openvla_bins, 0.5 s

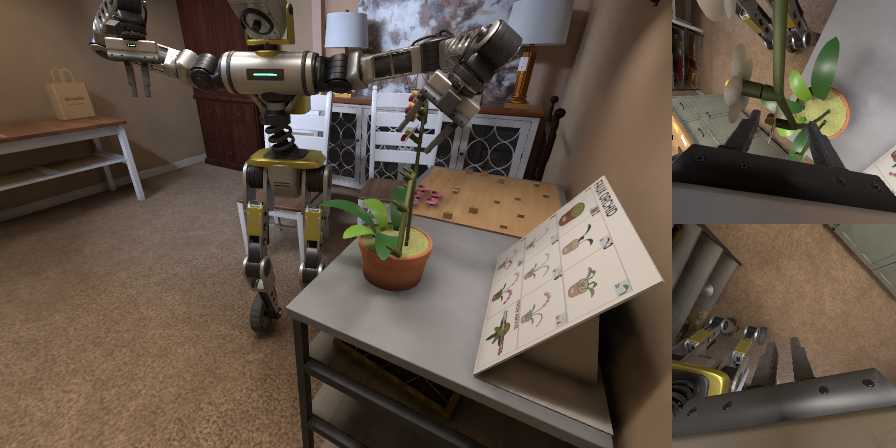R -520 -351 837, -3 94 33, -94 9 -34, 19. L 173 -188 675, -54 62 58, 77 63 5, 64. Base. Camera 1244, 0 -89 -46

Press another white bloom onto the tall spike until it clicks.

128 128 128 128 128 128 45 138 116 117 128 128 128 148 128 128 128
